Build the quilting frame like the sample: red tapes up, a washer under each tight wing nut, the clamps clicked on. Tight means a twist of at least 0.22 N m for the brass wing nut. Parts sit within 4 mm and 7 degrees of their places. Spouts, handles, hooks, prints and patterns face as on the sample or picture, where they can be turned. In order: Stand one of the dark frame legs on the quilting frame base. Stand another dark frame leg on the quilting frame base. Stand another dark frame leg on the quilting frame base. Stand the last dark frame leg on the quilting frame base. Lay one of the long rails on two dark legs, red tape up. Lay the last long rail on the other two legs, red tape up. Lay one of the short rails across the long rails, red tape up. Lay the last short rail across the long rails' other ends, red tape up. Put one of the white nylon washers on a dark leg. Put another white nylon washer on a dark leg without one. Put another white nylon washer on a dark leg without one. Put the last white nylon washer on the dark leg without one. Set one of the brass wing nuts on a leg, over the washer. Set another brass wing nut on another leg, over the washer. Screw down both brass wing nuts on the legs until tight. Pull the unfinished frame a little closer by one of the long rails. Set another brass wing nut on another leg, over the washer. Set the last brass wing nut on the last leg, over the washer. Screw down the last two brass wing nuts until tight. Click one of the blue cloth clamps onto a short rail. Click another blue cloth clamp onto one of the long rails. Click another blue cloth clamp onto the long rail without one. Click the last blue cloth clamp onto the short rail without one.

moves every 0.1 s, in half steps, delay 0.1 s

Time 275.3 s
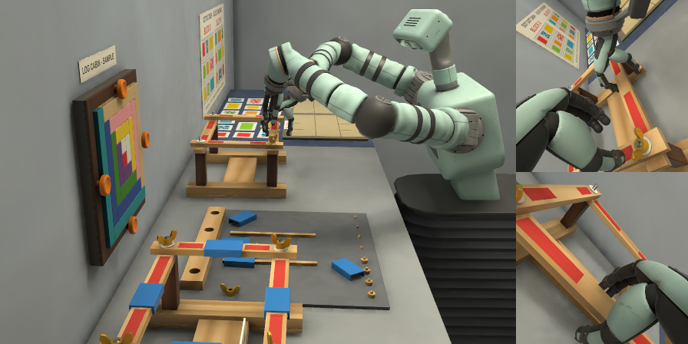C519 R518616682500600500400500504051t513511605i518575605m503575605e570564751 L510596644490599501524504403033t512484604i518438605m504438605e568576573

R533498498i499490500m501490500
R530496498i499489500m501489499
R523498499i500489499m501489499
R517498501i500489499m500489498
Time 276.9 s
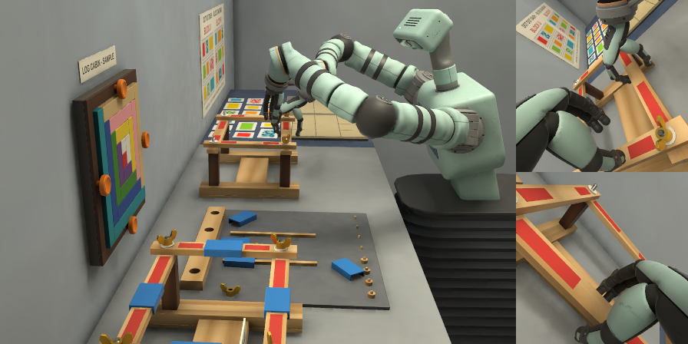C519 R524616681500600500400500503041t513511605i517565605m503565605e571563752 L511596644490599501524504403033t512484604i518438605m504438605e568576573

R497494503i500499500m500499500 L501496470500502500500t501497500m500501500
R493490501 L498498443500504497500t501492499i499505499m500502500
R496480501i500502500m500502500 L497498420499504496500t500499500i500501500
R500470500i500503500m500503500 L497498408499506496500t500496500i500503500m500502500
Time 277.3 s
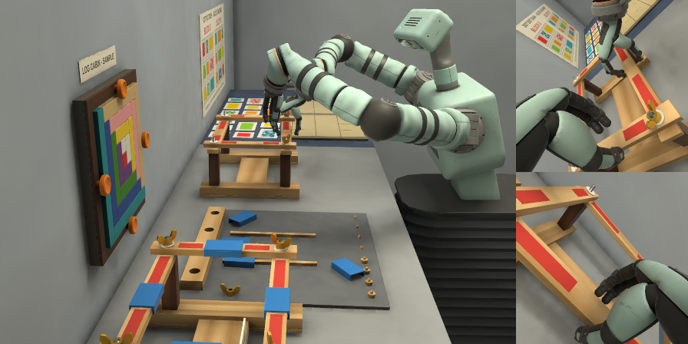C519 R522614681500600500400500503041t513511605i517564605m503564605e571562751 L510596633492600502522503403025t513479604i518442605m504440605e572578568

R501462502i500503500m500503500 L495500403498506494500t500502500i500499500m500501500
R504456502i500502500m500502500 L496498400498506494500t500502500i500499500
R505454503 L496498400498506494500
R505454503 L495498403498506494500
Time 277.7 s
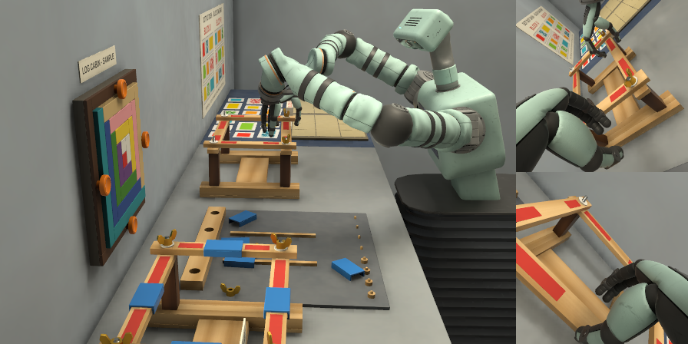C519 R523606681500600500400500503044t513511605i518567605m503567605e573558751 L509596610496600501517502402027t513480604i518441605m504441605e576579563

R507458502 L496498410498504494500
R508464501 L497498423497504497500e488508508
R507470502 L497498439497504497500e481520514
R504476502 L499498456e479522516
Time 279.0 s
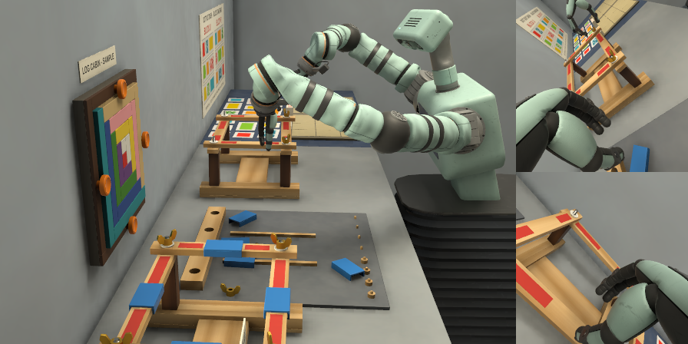C519 R523597681500600500400500504044t513511605i518567605m503567605e575554751 L507597589500600500514500401027t513481604i518441605m504441605e574582564

L503496503
hold
hold
B500505500
B500517501
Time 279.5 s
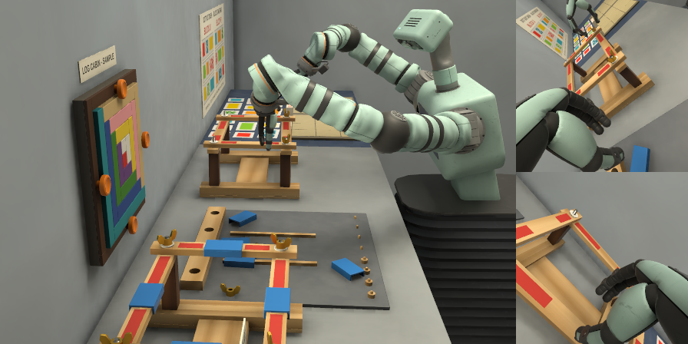C519 R523597681500600500400500503044t513511605i518567605m503567605e575554750 L507597589500600500514500401027t513481604i518441605m504441605e574582563

R503496497500502500500 B501532501
B502544501
B501551502
B501551502
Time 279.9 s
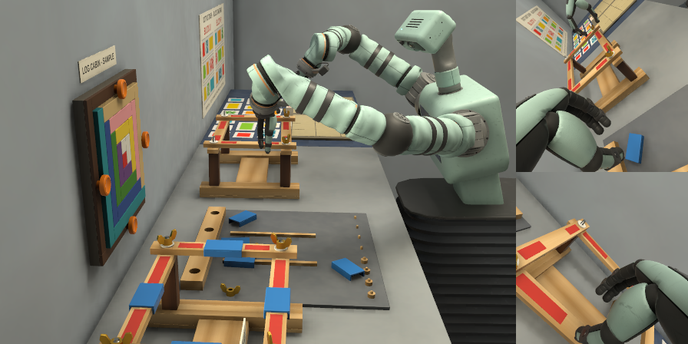C519 R522597666500600500400500504044t513511605i518567605m503567605e573554731 L506596573500600500514500401027t513481604i518441605m504441605e573583545

B501545502
L505492512 B501534502
B501518501
R503498513
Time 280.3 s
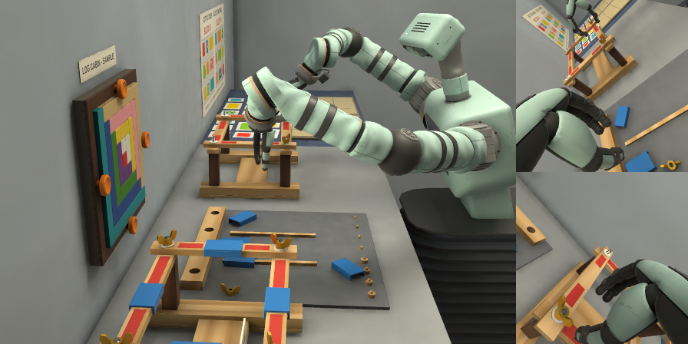C519 R520597645500600500400500503044t513511605i518567605m503567605e572554717 L505597553500600501515501401027t513481604i518441605m504441605e572582530

hold
hold
hold
hold
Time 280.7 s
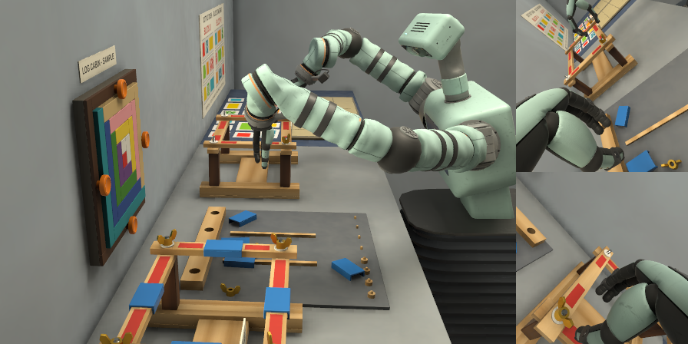C519 R520597648500600499400500504044t513511605i518567605m503567605e571554716 L505596555499600500515500401027t513481604i518441605m504441605e572582530

hold
hold
hold
hold
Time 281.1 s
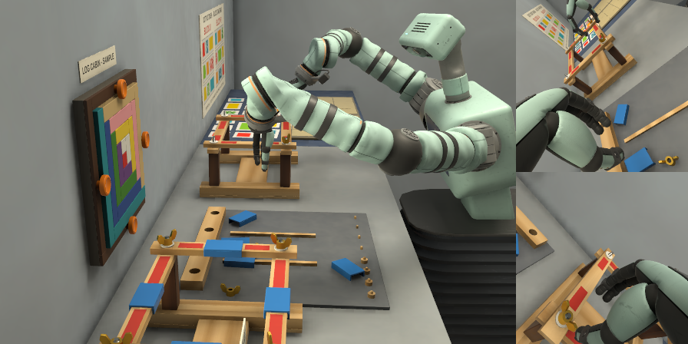C519 R520597646500600500400500503044t513511605i518567605m503567605e571554716 L505597554500600500515500401027t513481604i518441605m504441605e572582530

hold
L504522502
L503548503
L503568503
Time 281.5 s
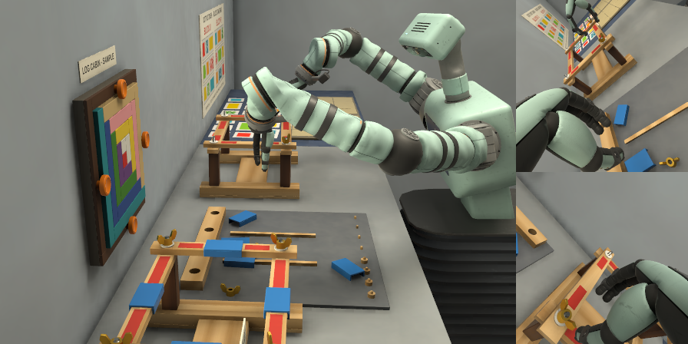C519 R520597646500600500400500503044t513511605i518567605m503567605e571554716 L505601554499600500515500401027t513481604i518441605m504441605e573586528

L504582505500502500500
L504588505
L503586503
L504580502
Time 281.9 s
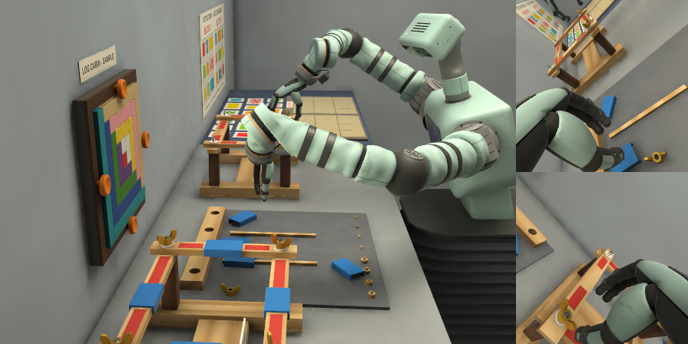C519 R520597646500600500400500503044t513511605i518567605m503567605e571554716 L505620555500600500514500401027t513481604i518441605m504441605e575596524

L504568502
L503554503
L503540503
L504520502
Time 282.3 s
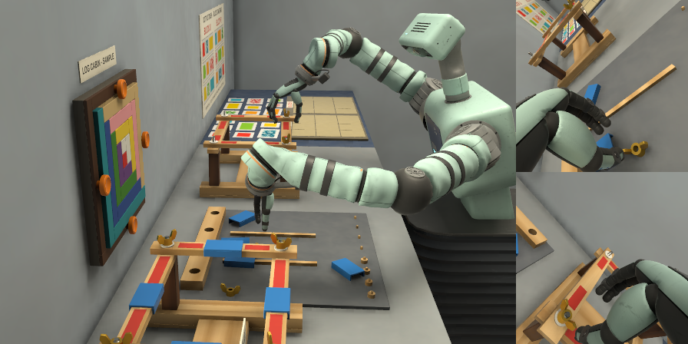C519 R520597646500600500400500503044t513511605i518567605m503567605e571554716 L505635555500600500514500401027t513481604i518441605m504441605e577602523

hold
hold
L503496503
L503500503
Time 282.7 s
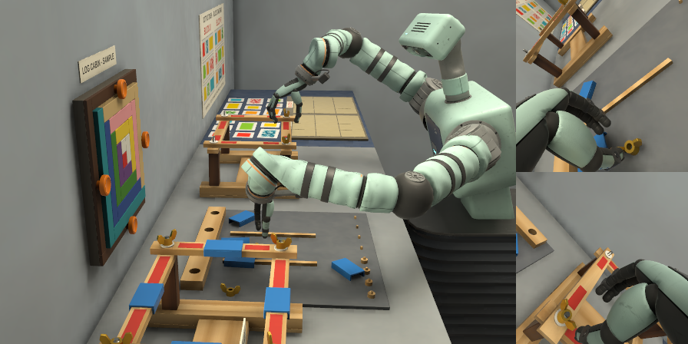C519 R520597646500600500400500503044t513511605i518567605m503567605e571554716 L505636555500600500514500401027t513481604i518441605m504441605e577603523

L503522500499502498500
L504544499
L503546500
L503536503
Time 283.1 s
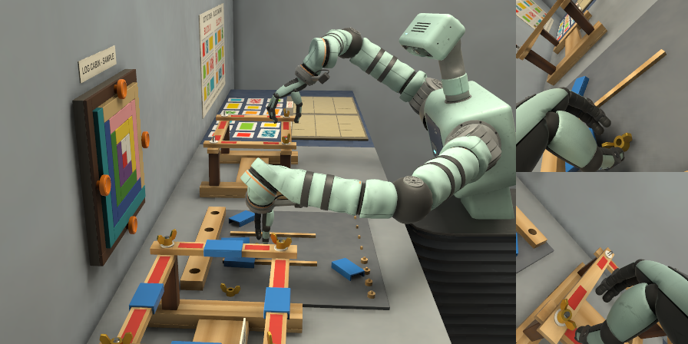C519 R520597646500600500400500503044t513511605i518567605m503567605e571554716 L505645554501600500513500401027t513481604i518441605m504441605e577607524

L503518503
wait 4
L503496500
hold
L503494500
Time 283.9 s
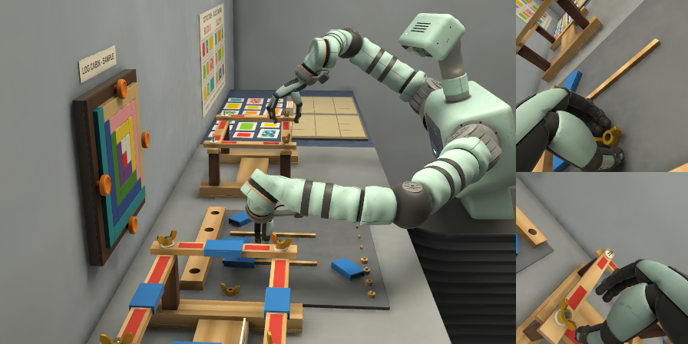C519 R520597646500600500400500503044t513511605i518567605m503567605e571554716 L505648554500600500513500401027t513481604i518441605m504441605e577608524

hold
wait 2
Rt500506500i500495500m500495500 Lt500496500i500504500m500504500
hold
Ri500495500m500495500 Li500504500m500504500
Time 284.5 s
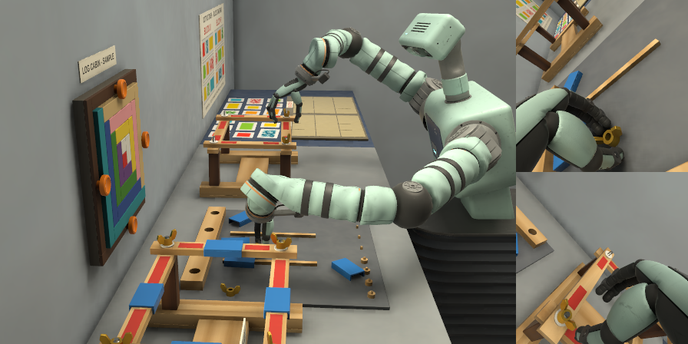C519 R520597646500600500400500503040t513513605i517565605m503565605e571554716 L505647554500600500513500401025t513480604i518442605m504442605e577608524

Rt500505500i500496500m500496500 Lt500497500i500504500m500505500
Rm500499500 Lt500497500i500504500
Rt501514497i500490498m500495499 Li500504500m500505500
Rt500502500i500498500m500499500 Lt500497500i500505500m500505500
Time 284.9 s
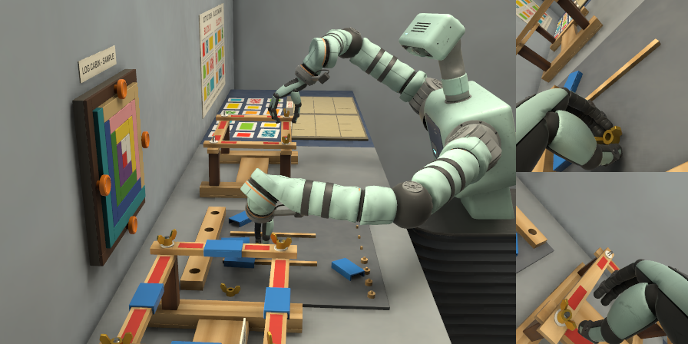C519 R520597646500600500400500503030t513518605i517560605m503561605e571554716 L505647554500600500513500401016t513476604i518447605m504448605e577608524

Rt499499500i500501500 Lt500497500i500505500m500505500
Lt500497500
Lt500498499i500501499m500500499
Lt500494498i499503498m500500499
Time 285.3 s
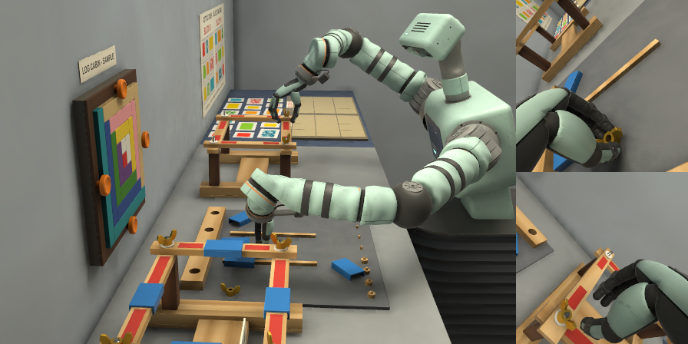C519 R520597646500600500400500503027t513520604i517559605m503560605e571554716 L505647554500600500513500401011t513475604i518451606m504452605e577608524

Lt501491497i499504498m500501499
R497496500500494500500 L503486503500498500500m500502499
R486496496500482500500 L503466503500494500500i500506498m500503499
R479498494500474500500 L503448503498486501500
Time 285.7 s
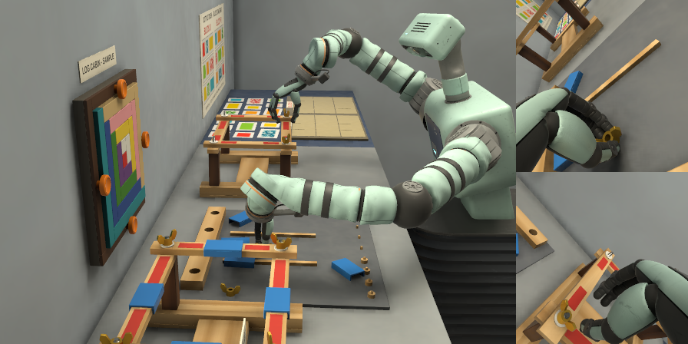C519 R519597646500600500400500500028t513519604i517560605m503560605e570556717 L505646554501600500514500401009t513473603i517450605m504451605e577607523

R478498493498472501500 L504438505500476500500
R478496493498472501500 L507432508500470500500t500492498m500503499e515462484
R478496493500472500500 L506432510500468500500
R478498493500472500500 L507434515500466500500
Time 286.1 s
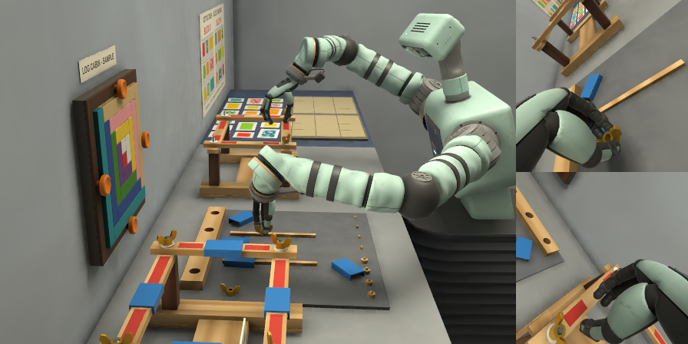C519 R514597644501600500402501478028t513519604i517560605m503560605e567562717 L505632555500600499533499406009t513473604i518451605m504451605e582599519

R478498493498472501500 L508436522501466502500
R478496493498472501500 L511438528501468502500
R478496493498472501500 L512440532500468500500
R478498493498472501500 L512444535500466500500
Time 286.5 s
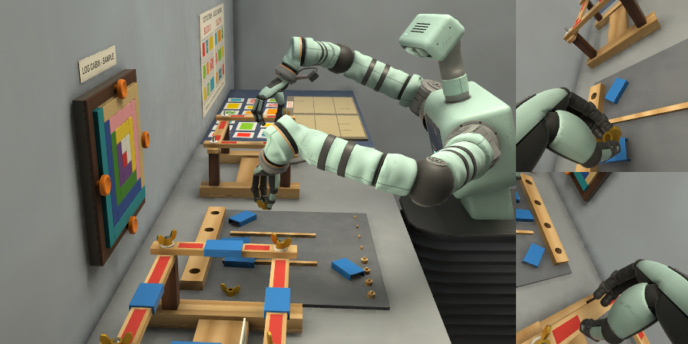C519 R508597642501600500410501457028t513519604i517560605m503560605e564568716 L507619560500600499556500417009t513473604i518451605m503451605e585591517

R478498493500472503500 L514448541500466500500
R478498493500472500500 L515448542502468499500
R479496494500472500500 L517450544502468499500
R479498494498472501500 L517452547500466500500
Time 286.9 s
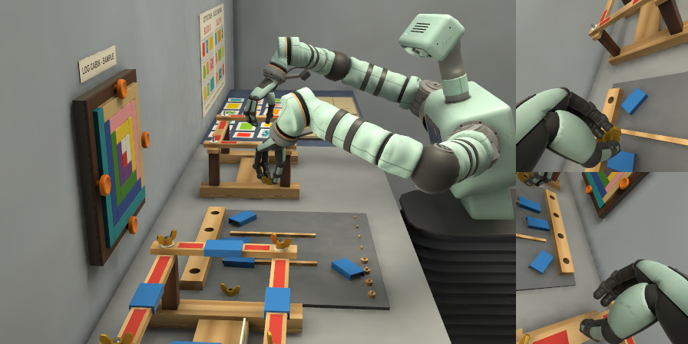C519 R502597640501600500421501439028t513519604i517560605m503560605e562573712 L509608569501600500575499434009t513473604i518451605m503451605e586585518

R478496493498472501500 L518454548500466500500
R478496493501472502500 L515456545501470502500
R478496493501474502500 L514462538501474502500
R485498495498480501500 L511474525500482500500
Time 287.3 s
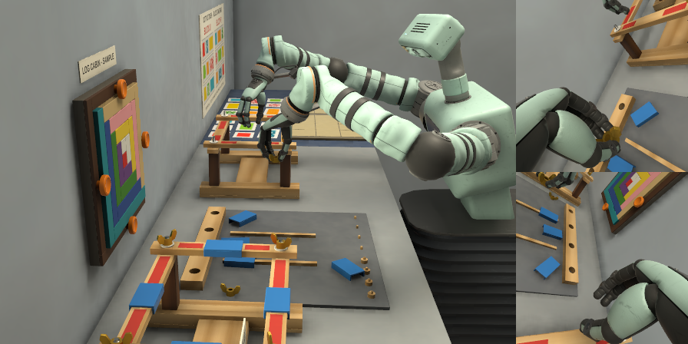C519 R497596638500600500436501423028t513519604i517560605m503560605e559576704 L512598579500600500589500455009t513473604i518451605m503451605e583580521

R496498498498490501500 L505486512
hold
hold
hold
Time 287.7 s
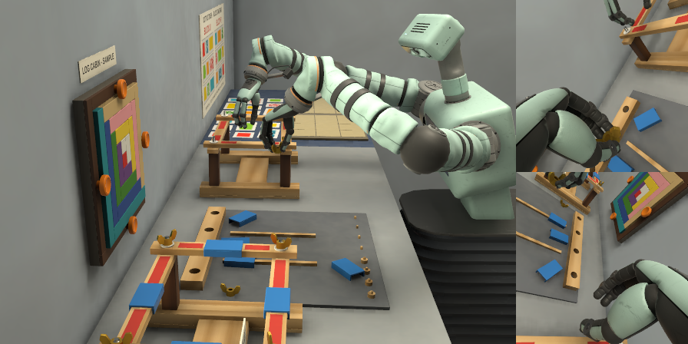C519 R495597637500600500442500419028t513519604i517560605m503560605e559577702 L513596581500600500592500460009t513473604i518451605m503451605e582579522

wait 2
R504496502 L503498503m500504498
hold
L504498502
hold
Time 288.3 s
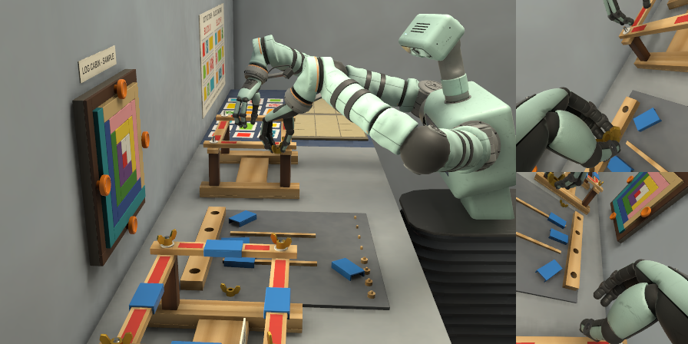C519 R495597637500600500442500419028t513519604i517560605m503560605e559577703 L513597581500600500592500460009t513473604i518451605m503452605e582579521

hold
hold
B500504500
B500512500
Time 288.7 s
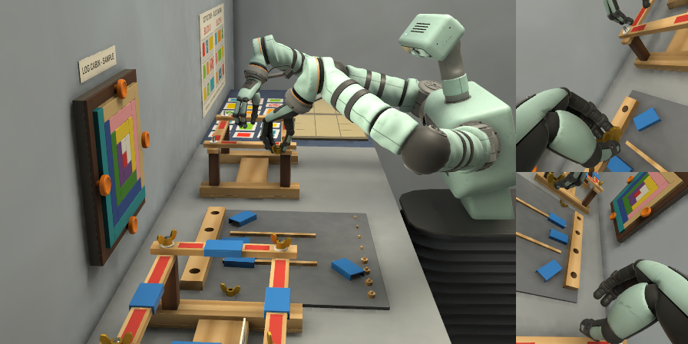C519 R495597637500600500442500419028t513519604i517560605m503560605e559577702 L513597581500600499592500460009t513473604i518451605m503452605e582579521

B500520500
B500528500
B499535500
B499542500
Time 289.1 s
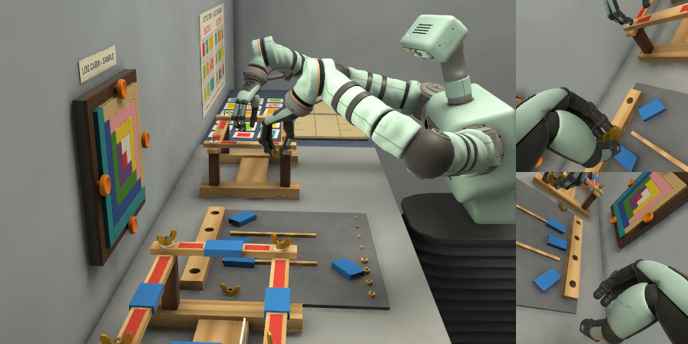C519 R494597625500600500442500419028t513519604i517560605m503560605e559577690 L513597569500600499592500460009t513473604i518451605m503452605e582579509

B499548500
B499554500
B499558500
B500562500
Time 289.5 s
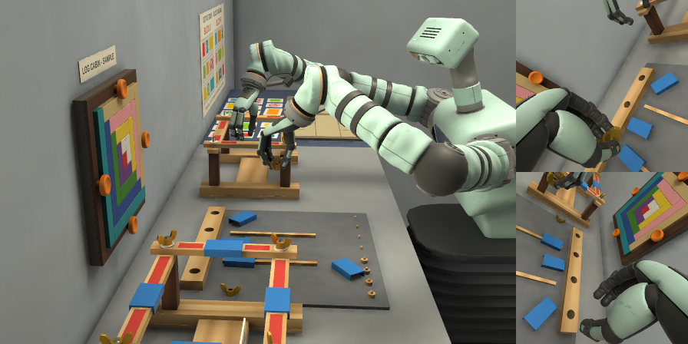C519 R493596601500600500442500419028t513519604i517560605m503560605e558577666 L512597545500600499591500460009t513473604i518451605m503452605e581579485

B500565500
B499568500
B499569500
B499569500
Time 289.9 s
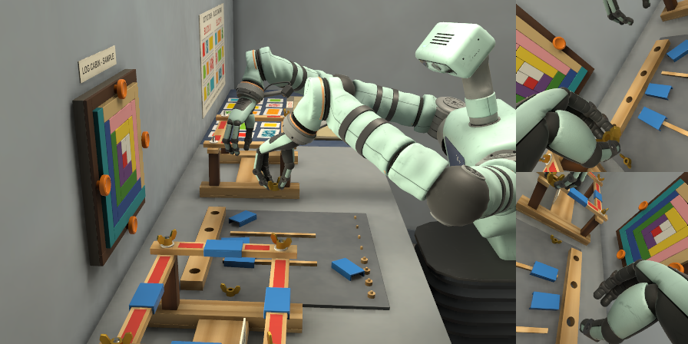C519 R492597571500600500442500419028t513519604i517560605m503560605e556577636 L510597515500600500591500460009t513473604i518451605m503452605e579579455

B499567500
B499565500
B499563500
B500559500
